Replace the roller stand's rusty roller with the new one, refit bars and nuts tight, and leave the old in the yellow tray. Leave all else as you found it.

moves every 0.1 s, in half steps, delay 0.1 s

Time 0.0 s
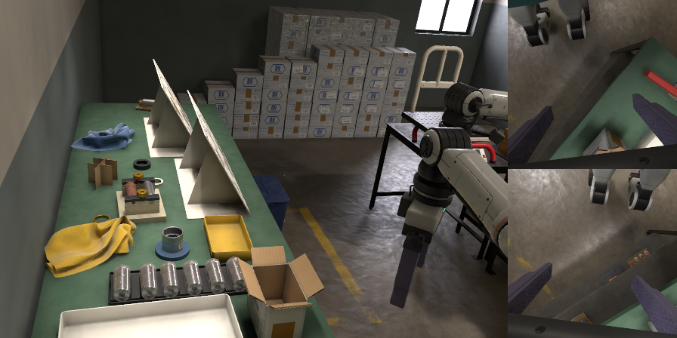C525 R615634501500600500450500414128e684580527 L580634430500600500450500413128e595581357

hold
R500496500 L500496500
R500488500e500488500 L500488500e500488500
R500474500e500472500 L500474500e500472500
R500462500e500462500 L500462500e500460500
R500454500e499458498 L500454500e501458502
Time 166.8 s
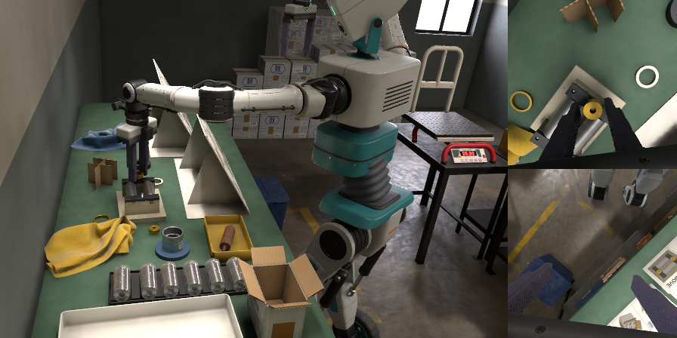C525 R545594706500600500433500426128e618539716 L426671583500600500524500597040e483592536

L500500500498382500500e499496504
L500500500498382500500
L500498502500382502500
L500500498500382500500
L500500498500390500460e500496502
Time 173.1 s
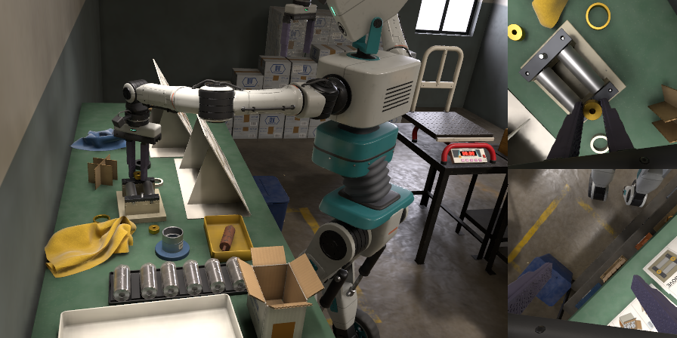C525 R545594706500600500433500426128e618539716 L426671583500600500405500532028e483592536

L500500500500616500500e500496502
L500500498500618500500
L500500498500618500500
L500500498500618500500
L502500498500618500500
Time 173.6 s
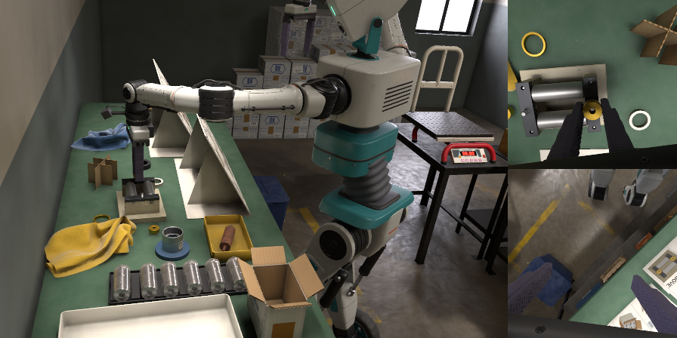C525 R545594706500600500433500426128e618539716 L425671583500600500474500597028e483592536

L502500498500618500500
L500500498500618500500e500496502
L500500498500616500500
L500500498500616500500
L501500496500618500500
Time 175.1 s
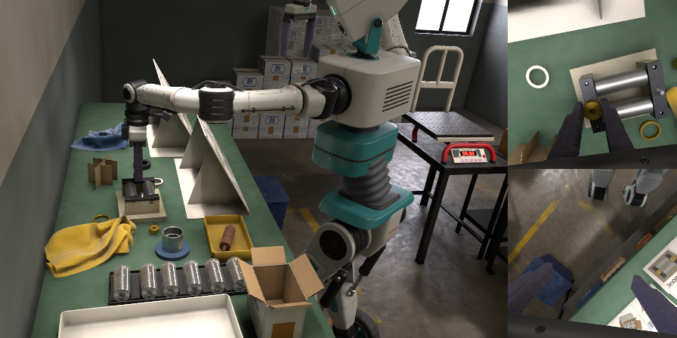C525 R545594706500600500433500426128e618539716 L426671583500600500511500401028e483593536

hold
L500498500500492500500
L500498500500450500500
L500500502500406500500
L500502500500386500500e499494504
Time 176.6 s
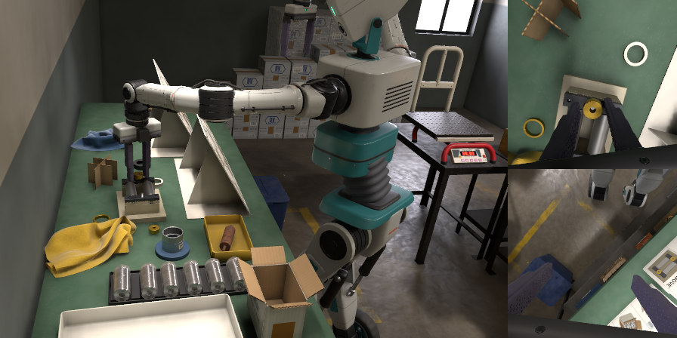C525 R545594706500600500433500426128e618539716 L426671583500600500563500577039e483592536

L500500498500382500500
L500500500500382500500e502492500
L500500500500382500500
L500498502500382500500
L500500500500382500500
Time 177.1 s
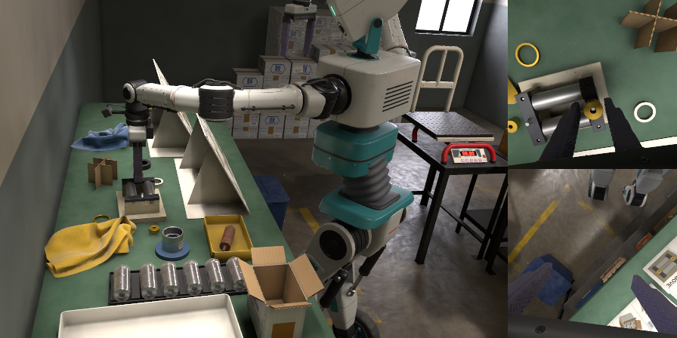C525 R545594706500600500433500426128e618539716 L426671583500600500469500595039e483591536

L500500498500382500500
L500500500500390500461
L500500500500432500500
hold
hold
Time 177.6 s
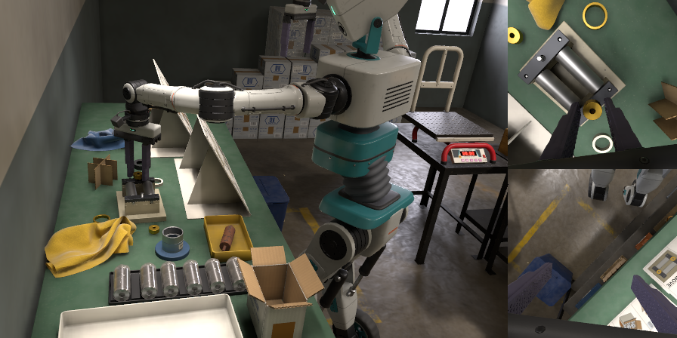C525 R545594706500600500433500426128e618539716 L426671583500600500405500530039e483592536

L500500500500500500500
hold
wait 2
L500500500500548500500
L500500500500598500500e499492504
L500500500500616500500
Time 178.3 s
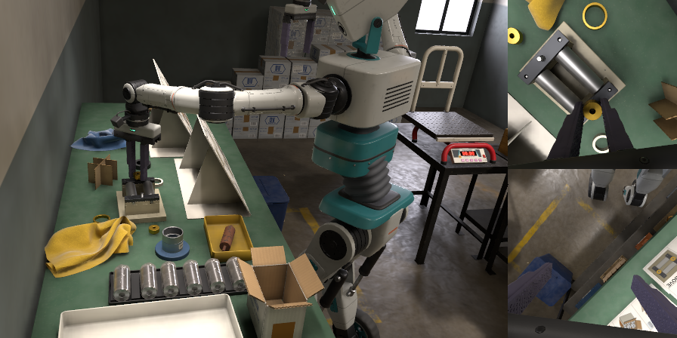C525 R545594706500600500433500426128e618539716 L426671583500600500409500541028e483592536

L502500500500618500500
L502500500500618500500
L502500498500618500500
L502500498500618500500
L502500498500618500500
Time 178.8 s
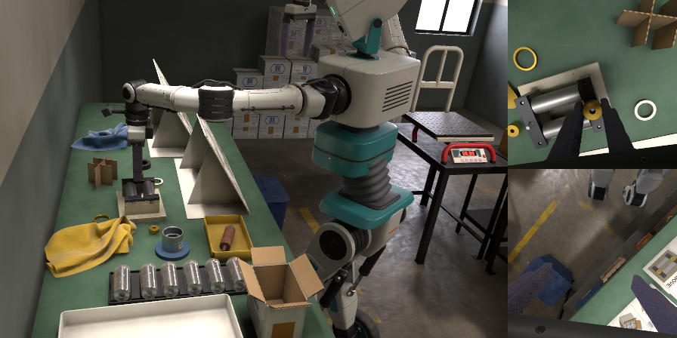C525 R545594706500600500433500426128e618539716 L425671583500600500496500600028e483592536

L502500498500618500500
L503500497500618500500e500498500
L503500497500618500500
L501500496500616500500
L501500496498616500500
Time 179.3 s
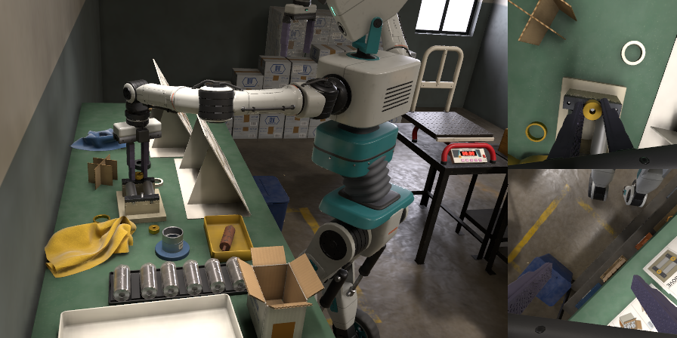C525 R545594706500600500433500426128e618539716 L426671583500600501588500548028e483592536

L501500496498618500500
L501500496498618500500e499494504
L499500496498618500500
L499500496500618500500
L499500496500618500500
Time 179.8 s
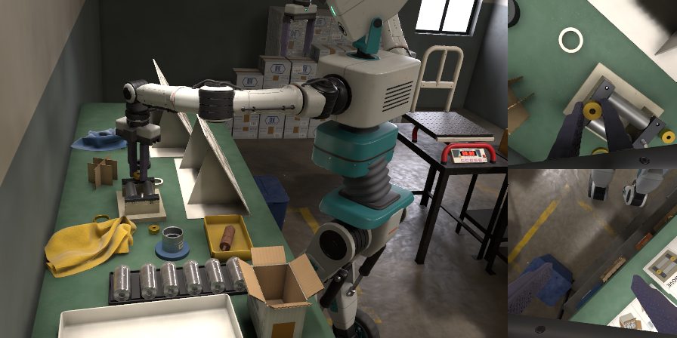C525 R545594706500600500433500426128e618539716 L426671583500600500582500443028e483592536

L499500496500616500500
L498500498500608502511
L497500497500568502500
L497500497500526500500
hold
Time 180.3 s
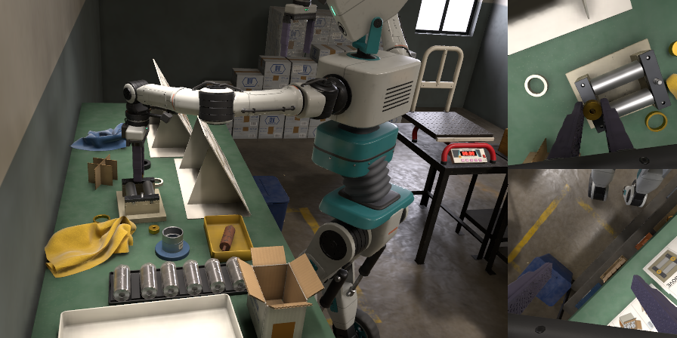C525 R545594706500600500433500426128e618539716 L426671583500600500502500400028e483593536

hold
hold
L502500500500490500500
L502500500500450500500
L500500500500408500500e500496502
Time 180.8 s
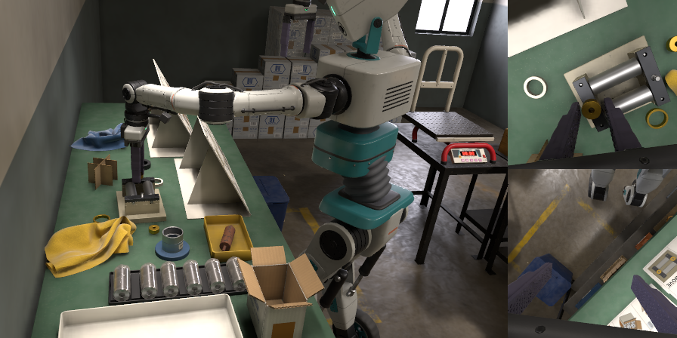C525 R545594706500600500433500426128e618539716 L426671583500600500507500400039e483593536

L500500500500386500500
L500500502500382500500
L500500500498382500500
L500500500500382500500e500496502
L500500500500382500500
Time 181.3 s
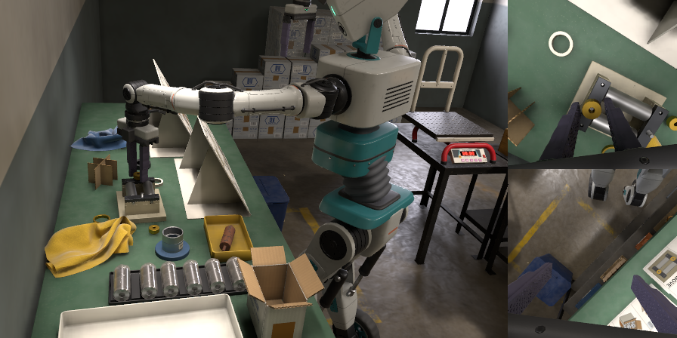C525 R545594706500600500433500426128e618539716 L426671583500600500585500448039e483593536

L500500500500382500500
L500500500500384500500
L500500500500384500500
L500500500500382502500e500494502
L500500500500382502500
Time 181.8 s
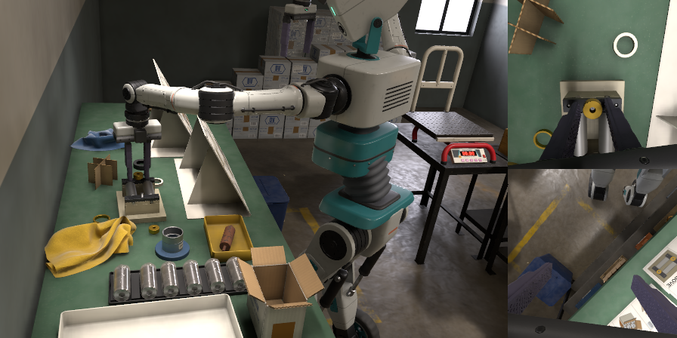C525 R545594706500600500433500426128e618539716 L426671583500600500579500562039e483592536

L500498500500382500500
L500500498500382500500
L500500500500382500500
L500500500500382500500
L500500500500382500500e500496502
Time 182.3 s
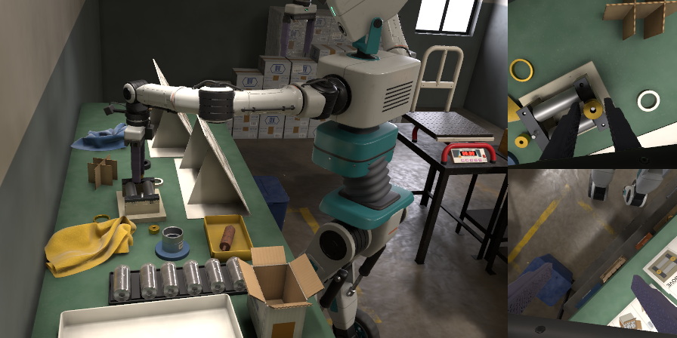C525 R545594706500600500433500426128e618539716 L426671583500600500491500600039e483592536

L500500500500382500500
L500500502500384500500
L500502500500392500461
L500500500500432500500
L500500500500474500500
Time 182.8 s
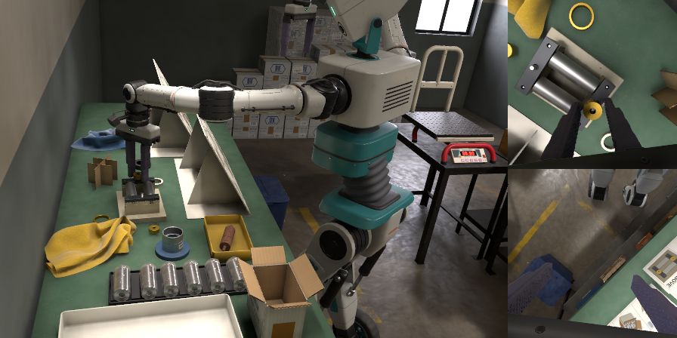C525 R545594706500600500433500426128e618539716 L426671583500600500406500533039e483592536

L500500500
hold
hold
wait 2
L500500500500550500500
L500500500500598500500e500496502
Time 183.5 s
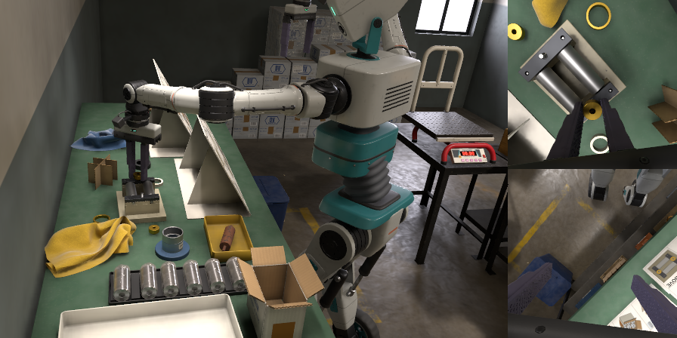C525 R545594706500600500433500426128e618539716 L426671583500600500405500532028e483592536

L500500500500616500500
L500500500500618500500
L500500498500618500500
L502500498500618500500
L502500498500618500500e500496502
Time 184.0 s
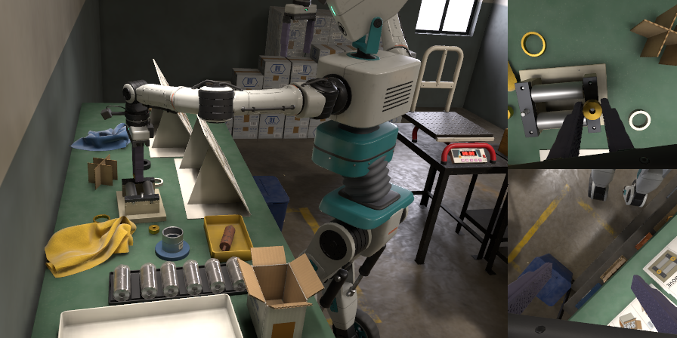C525 R545594706500600500433500426128e618539716 L425671583500600500485500599028e483592536

L502500498500618500500
L500500498500618500500
L500500498500618500500
L500500498500616500500
L501500496500616500500
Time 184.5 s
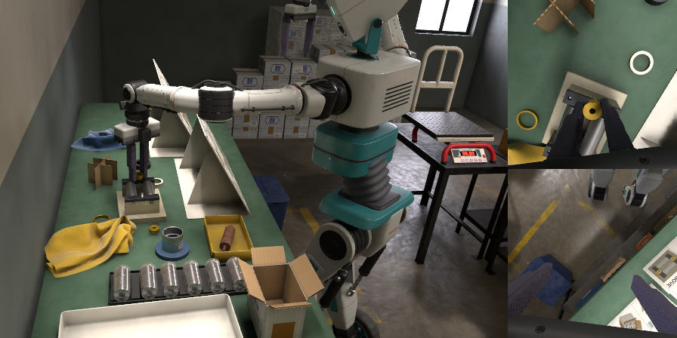C525 R545594706500600500433500426128e618539716 L426671583500600500582500558028e483592536

L501500496500618500500e500498500
L501500496500618500500
L501500496500618500500
L499500496500618500500
L499500496500618500500
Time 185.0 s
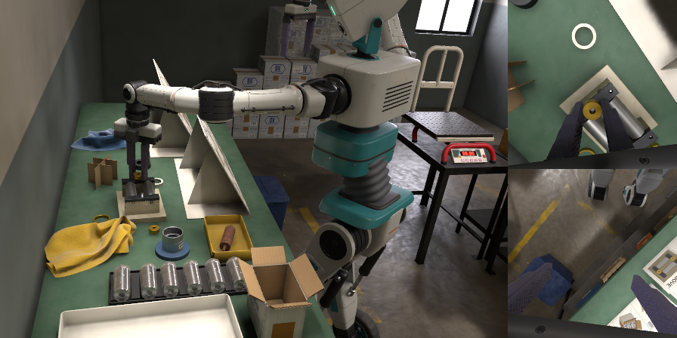C525 R545594706500600500433500426128e618539716 L426671583500600500593500463028e483592536

L499500496500618500500e500498502
L498500498500618500500
L498500498500608500511
L498500498500568500500
hold
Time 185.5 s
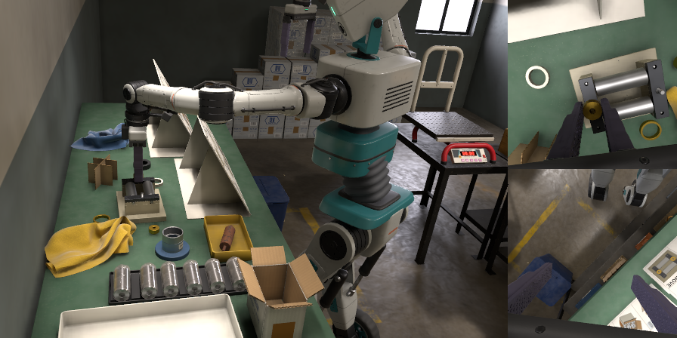C525 R545594706500600500433500426128e618539716 L426671583500600500511500401028e483593536

L498500498500504500500
L500500500500492500500
L500500500500450500500
L500500500500406500500e500496502
L500500500500386500500
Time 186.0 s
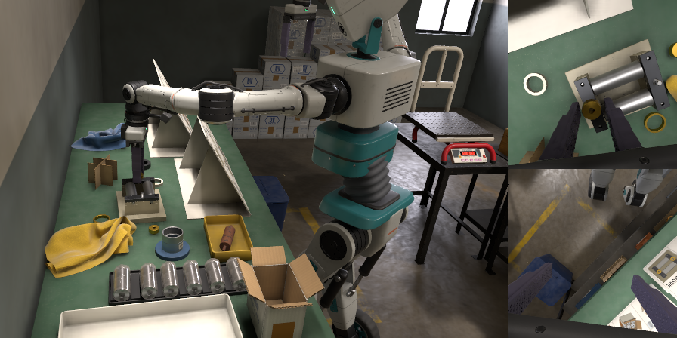C525 R545594706500600500433500426128e618539716 L426671583500600500515500401039e483593536

L500498502500384502500
L500500500500382500500
L500500500500382500500
L500500500500382500500e499492504
L500500500500382500500
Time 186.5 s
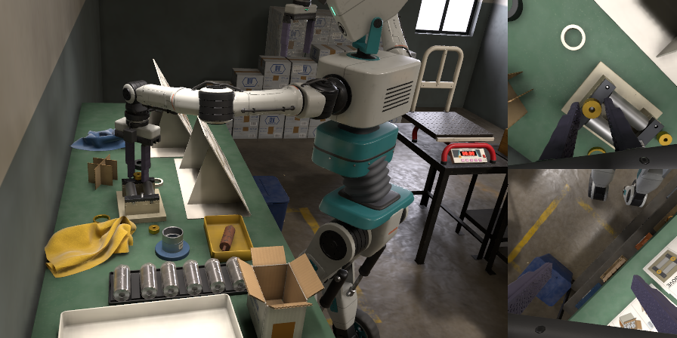C525 R545594706500600500433500426128e618539716 L426671583500600500598500478039e483592536

L500500500500382500500
L500502500500382500500
L500500500500382502500
L500500500500382502500
L500500500500384500500
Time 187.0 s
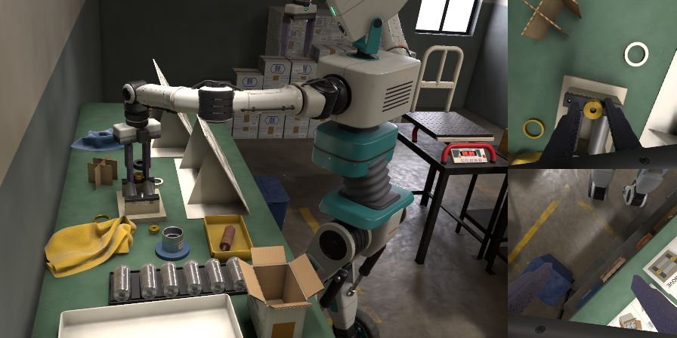C525 R545594706500600500433500426128e618539716 L426671583500600500571500570039e483592536

L500500500500384500500e502494500
L500500500500382500500
L500498502500382500500
L500500500500382500500
L500500500500382502500
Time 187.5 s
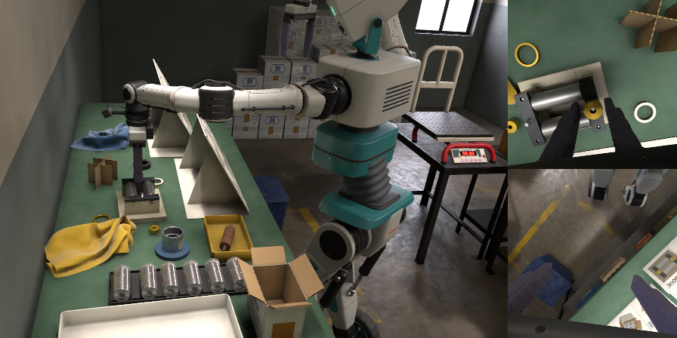C525 R545594706500600500433500426128e618539716 L426671583500600500469500595039e483592536

L500500498500382500500
L500500500500390500461e502494500
L500500500500432500500
L500500502500476500500
hold
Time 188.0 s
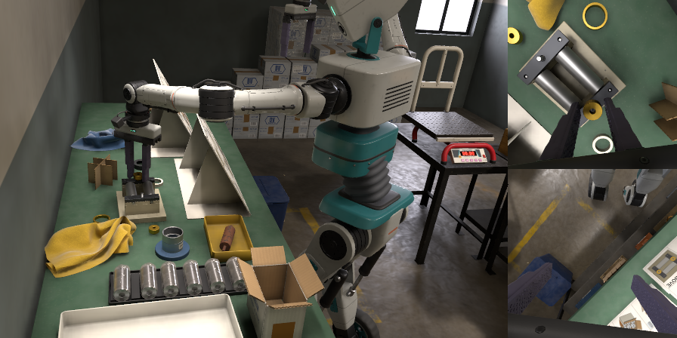C525 R545594706500600500433500426128e618539716 L426671583500600500404500528028e483591536

hold
hold
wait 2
L500500500500550500500
L500500500500598500500
L500500500500616500500
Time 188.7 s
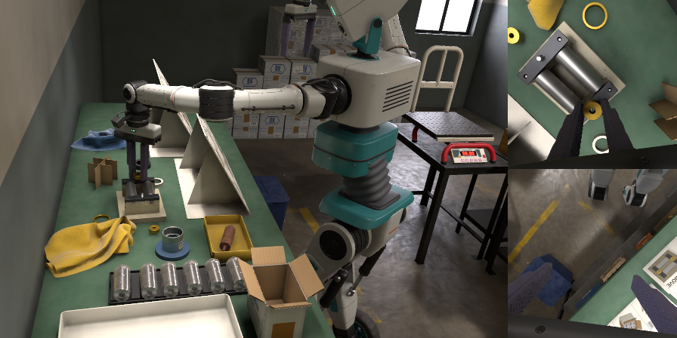C525 R545594706500600500433500426128e618539716 L426671583500600500414500551028e483592536

L500500500500616500500
L500500498500616500500
L502500498498616500500e502494500
L502500498498618500500
L502500498498618500500
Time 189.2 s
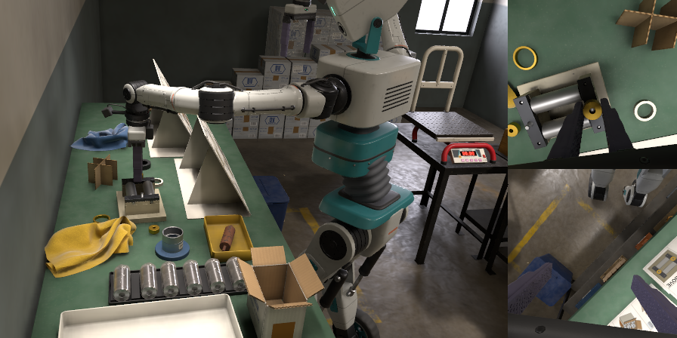C525 R545594706500600500433500426128e618539716 L425671583500600500506500600028e483592536

L502500498500616500500
L500500498500616500500
L501500496498618500500
L501500496498618500500e499494504
L501500496498616500500
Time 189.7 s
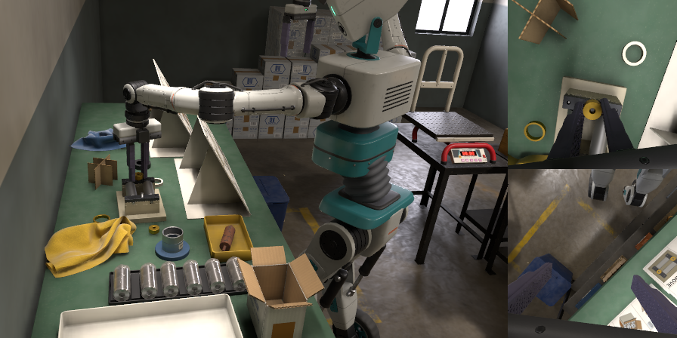C525 R545594706500600500433500426128e618539716 L426671583500600501592500540028e483592536

L501500496500616500500
L501500496500616500500
L499500496500616500500
L499500496500616500500
L499500496500610502500
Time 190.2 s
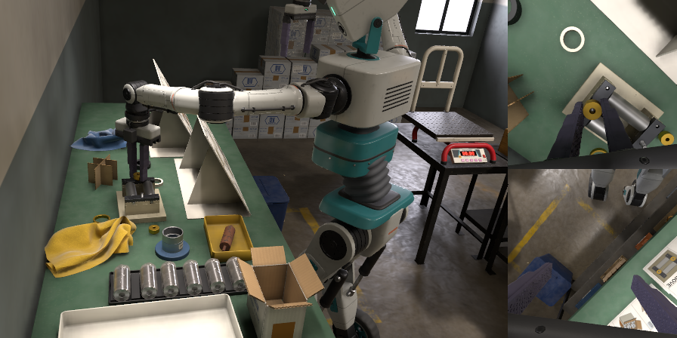C525 R545594706500600500433500426128e618539716 L426672583500600501584500446028e483592536

L498500498500572502500
hold
L502500498498506500500
hold
L502500498498506500500
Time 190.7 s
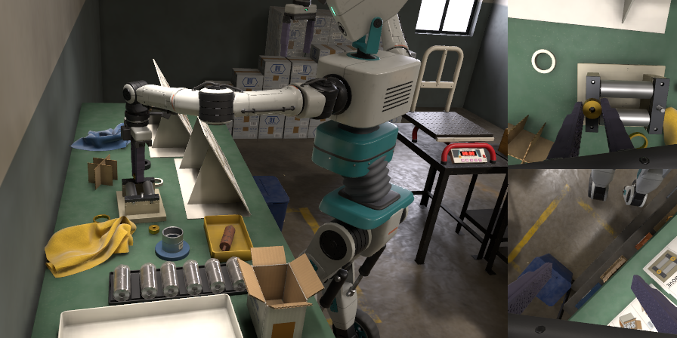C525 R545594706500600500433500426128e618539716 L425672583500600500546501411028e483593536

L502500498500528498500
L502500498500552498500e499494504
L500500498498562500500
L500500498498558500500
L502500498500540500500
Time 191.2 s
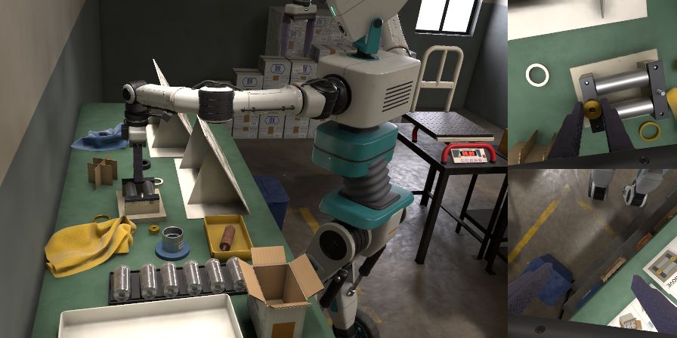C525 R545594706500600500433500426128e618539716 L425672583500600500512500401029e483592536

hold
hold
L500500498500502500515
hold
hold
hold
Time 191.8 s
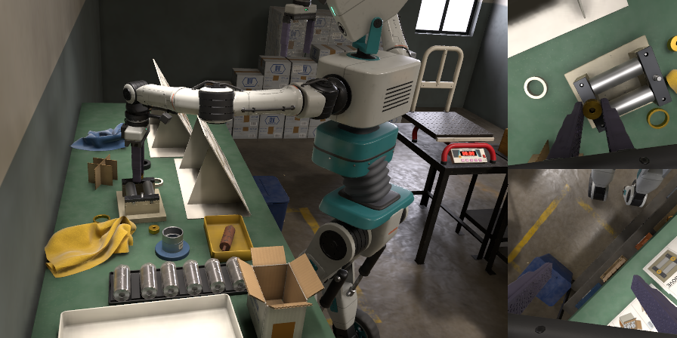C525 R545594706500600500433500426128e618539716 L426672583500600500500500400028e483592536

hold
hold
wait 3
L500482500
L500462498500496500505
L505448487500480500500
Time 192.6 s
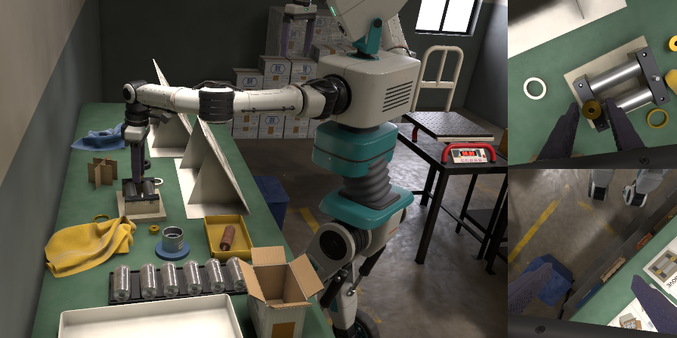C525 R545594706500600500433500426128e618539716 L426669583500600500500500400044e484592535

L512446474500462500500
L517464461500442500500
L520490453500430500500
L521502449500424498500
L523504450500424498500
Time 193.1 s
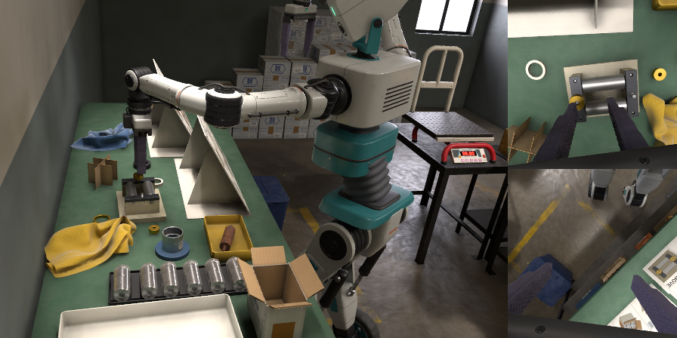C525 R545594706500600500433500426128e618539716 L429660575499600500540501408049e489592528

L523506450498424500500
L523506450498424500500
L521504449500424500500
L522504447500424500500
L524506448500424498500
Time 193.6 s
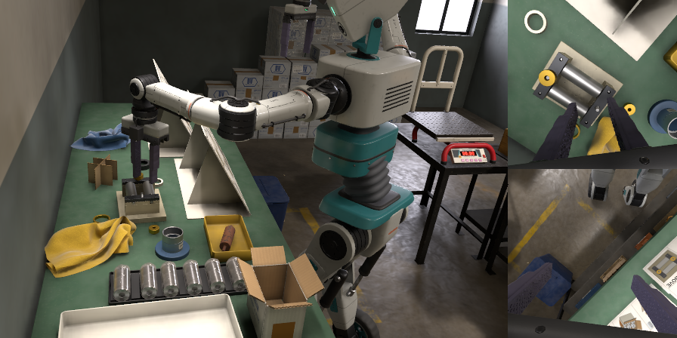C525 R545594706500600500433500426128e618539716 L436661560499600500593501464049e499596516

Re502500500 L523506450500424498500e535520473
L521504451500424500500
L521506451500424500500
L524514448500424500500
L521524451500428500500e535518479
